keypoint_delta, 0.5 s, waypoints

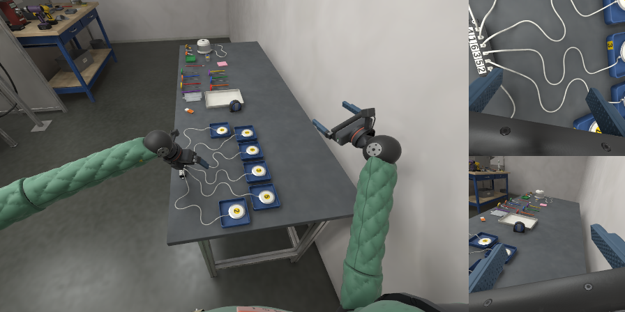R 338 419 586, -35 7 93, 86 -38 35, 110. L -165 634 528, 37 88 29, 92 -30 -27, 110. Camera 1588, 0 74 68, 100 0 0

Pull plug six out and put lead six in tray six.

R500500500500500500500500500 L489484534404535602385459495
